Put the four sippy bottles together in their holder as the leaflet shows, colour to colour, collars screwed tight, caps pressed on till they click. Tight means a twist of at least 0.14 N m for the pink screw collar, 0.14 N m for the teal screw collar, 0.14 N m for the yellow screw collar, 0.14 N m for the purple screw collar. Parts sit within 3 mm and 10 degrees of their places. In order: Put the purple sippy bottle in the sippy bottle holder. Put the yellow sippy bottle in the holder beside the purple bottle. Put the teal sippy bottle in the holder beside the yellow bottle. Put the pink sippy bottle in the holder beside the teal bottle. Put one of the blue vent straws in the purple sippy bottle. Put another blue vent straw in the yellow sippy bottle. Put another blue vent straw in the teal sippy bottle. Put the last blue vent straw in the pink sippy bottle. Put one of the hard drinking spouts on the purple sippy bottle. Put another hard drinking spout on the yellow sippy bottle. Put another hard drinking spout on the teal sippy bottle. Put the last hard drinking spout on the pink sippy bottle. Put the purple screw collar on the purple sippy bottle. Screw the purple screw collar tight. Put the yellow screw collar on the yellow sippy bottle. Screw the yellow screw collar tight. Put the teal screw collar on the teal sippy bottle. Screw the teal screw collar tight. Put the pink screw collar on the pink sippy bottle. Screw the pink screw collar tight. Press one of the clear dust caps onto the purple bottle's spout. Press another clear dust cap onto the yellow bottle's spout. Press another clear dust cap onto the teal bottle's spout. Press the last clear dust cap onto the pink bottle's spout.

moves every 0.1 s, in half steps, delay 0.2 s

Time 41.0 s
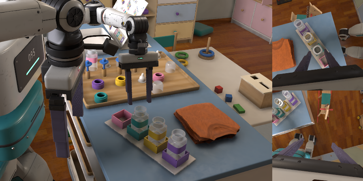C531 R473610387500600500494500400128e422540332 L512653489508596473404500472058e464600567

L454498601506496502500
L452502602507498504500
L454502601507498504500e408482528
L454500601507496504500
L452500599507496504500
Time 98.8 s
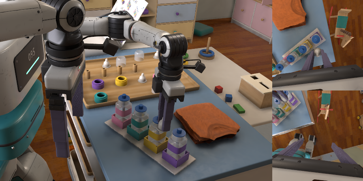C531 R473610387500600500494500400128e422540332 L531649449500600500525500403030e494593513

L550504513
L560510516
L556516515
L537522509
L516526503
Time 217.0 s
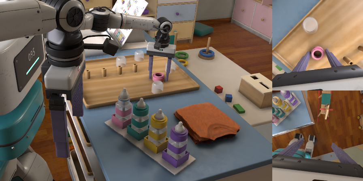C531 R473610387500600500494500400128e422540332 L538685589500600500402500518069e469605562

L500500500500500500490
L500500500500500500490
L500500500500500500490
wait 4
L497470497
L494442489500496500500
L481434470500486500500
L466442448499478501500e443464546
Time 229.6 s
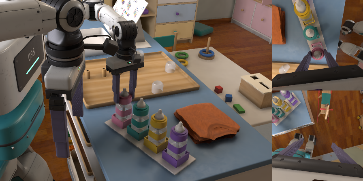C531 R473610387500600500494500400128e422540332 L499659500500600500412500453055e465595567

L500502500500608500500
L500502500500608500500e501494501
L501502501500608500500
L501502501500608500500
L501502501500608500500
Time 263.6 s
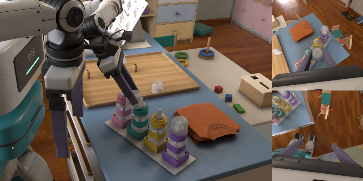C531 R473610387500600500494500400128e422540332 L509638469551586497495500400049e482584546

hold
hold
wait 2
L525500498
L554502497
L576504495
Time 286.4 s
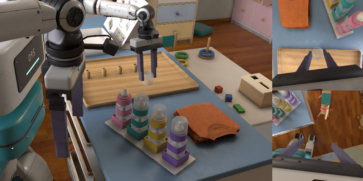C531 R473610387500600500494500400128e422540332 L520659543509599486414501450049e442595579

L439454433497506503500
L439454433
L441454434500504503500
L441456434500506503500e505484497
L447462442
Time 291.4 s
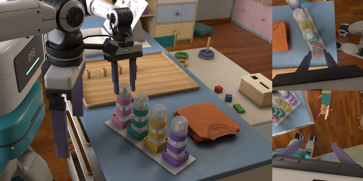C531 R473610387500600500494500400128e422540332 L500651500507599485410500456064e455593573

hold
hold
L500474500
L500444500
L494420498e507470495
L483412493e508466494
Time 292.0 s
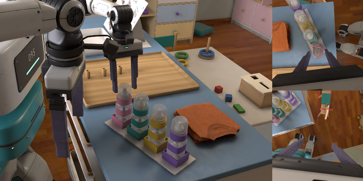C531 R473610387500600500494500400128e422540332 L500645500507599485410500456064e456592573

L461426484e504470496
L438446477e500476497
L432468474e500482497
L441484477e500484497
L465496485e500492500
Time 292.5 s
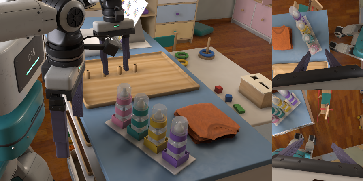C531 R473610387500600500494500400128e422540332 L490628496508599485410501456064e456585572

L488500495
hold
hold
hold
hold
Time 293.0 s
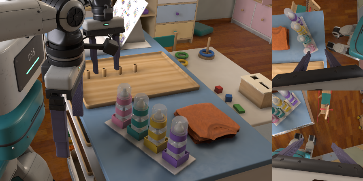C531 R473610387500600500494500400128e422540332 L483627493507599485410500456064e456583571

hold
hold
hold
hold
hold
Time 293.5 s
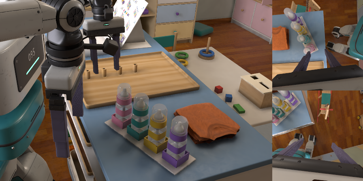C531 R473610387500600500494500400128e422540332 L483627493507599485410500456064e456583571

hold
hold
hold
hold
hold
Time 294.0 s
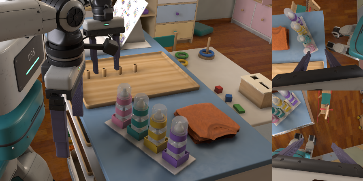C531 R473610387500600500494500400128e422540332 L483627493507599485410500456064e456583571

done
